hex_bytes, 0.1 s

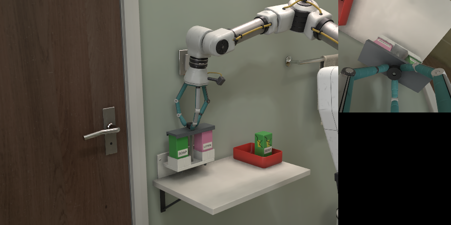R 64 361 1404, -12 98 15, -78 0 -63, 29, tips 0 -21 200, 17 10 200, -18 11 200. Camera 1351, -1 22 98, 100 3 0

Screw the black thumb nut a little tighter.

7FD7FB7FD8038029ADF098008427E77B07D57D884F7CE7D4
